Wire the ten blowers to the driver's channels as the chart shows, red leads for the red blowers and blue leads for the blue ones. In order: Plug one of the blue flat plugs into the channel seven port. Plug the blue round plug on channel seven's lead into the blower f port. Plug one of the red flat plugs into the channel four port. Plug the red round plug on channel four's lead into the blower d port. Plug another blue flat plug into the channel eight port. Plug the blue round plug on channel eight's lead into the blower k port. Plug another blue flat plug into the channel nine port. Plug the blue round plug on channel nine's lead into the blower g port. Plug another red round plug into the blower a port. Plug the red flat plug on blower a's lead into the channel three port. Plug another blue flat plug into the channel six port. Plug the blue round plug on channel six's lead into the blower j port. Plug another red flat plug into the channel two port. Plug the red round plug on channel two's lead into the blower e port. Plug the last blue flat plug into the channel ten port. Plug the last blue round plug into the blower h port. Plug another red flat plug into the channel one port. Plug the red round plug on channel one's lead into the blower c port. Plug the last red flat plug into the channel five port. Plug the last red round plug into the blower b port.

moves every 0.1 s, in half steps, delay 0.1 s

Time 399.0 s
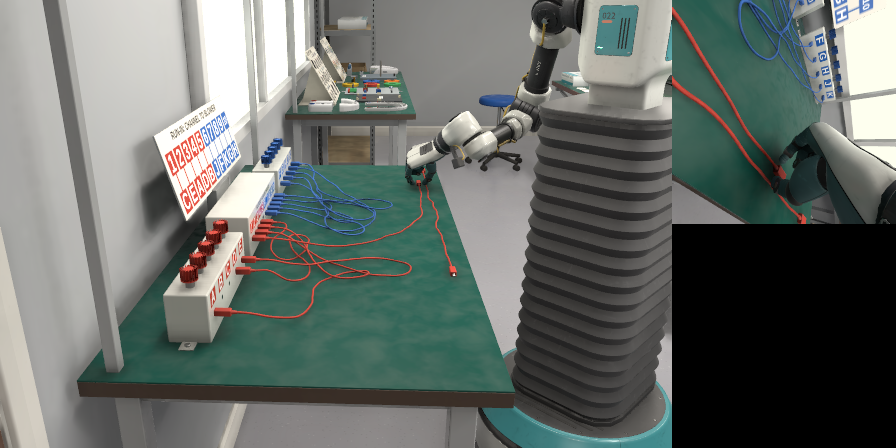C521 R561623662503585553400500506009t514529624i515564625m506543574r490540566l479539559e644579687

Rt501506500i500495500
hold
Ri500494500
Rt502502499i501494500
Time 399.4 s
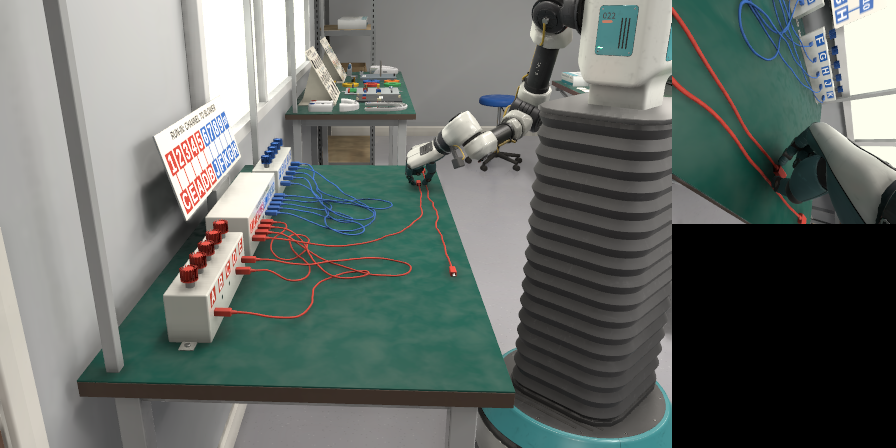C521 R561623662504585553400500507006t514530625i515560626m506543574r490540566l479539559e644579687

Ri501494500
Ri501494499
Ri501493499
Rt501503500i501493499
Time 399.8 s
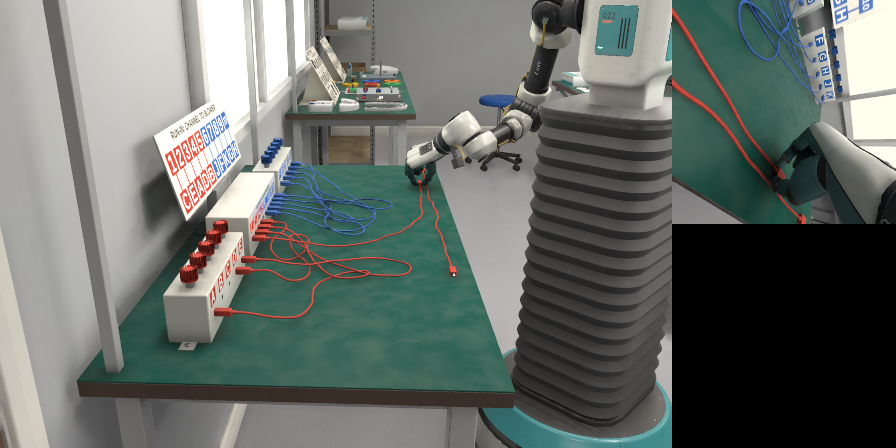C521 R561623662503585553400500506006t514529625i516556626m506543574r490540566l479539559e644579688

Rt501503500
Rt501505499
Rt502512497i502490496m500500498r500500499l500500499
Rt503517495i503485494m500500497r500500497l500500497
